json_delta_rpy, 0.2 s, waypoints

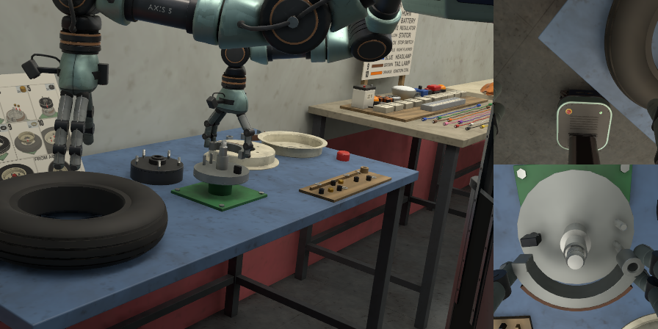R 396 -507 126, 0 0 -100, 77 -64 0, 103, tips 0 -60 146, 12 60 147, -12 59 147. L 638 92 256, 0 0 -100, 0 -100 0, 126, tips 0 75 145, 12 -74 147, -12 -74 147. Base. Camera 426 1082 528, -5 -96 -27, -100 3 9

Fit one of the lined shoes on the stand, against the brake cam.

{"right": {"position": {"x": 1.0, "y": 0.5, "z": -1.5}, "rotation": {"roll": -0.5, "pitch": 0.3, "yaw": 1.0}, "grip": 0.70, "thumb": {"thumb_x": 0.0, "thumb_y": 22.8, "thumb_z": 0.7}, "index": {"index_x": 0.0, "index_y": -17.6, "index_z": 1.3}, "middle": {"middle_x": 0.0, "middle_y": -18.3, "middle_z": 1.0}}, "left": {"position": {"x": 0.1, "y": 0.7, "z": 0.0}, "rotation": {"roll": -0.1, "pitch": -0.1, "yaw": 0.0}}, "base": {"forward": -0.2, "left": 0.5, "turn_left": 0.0}}
